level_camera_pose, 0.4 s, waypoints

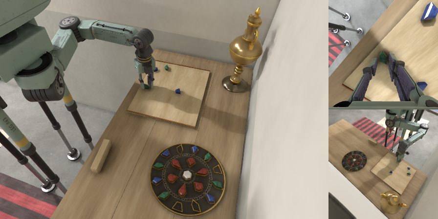R -84 751 808, 0 100 0, 90 0 45, 29. Base. Camera 794, 0 76 65, 100 0 0
R479688452500600500590500545029 B500500500

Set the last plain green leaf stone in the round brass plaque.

R479690452500600500589500546029
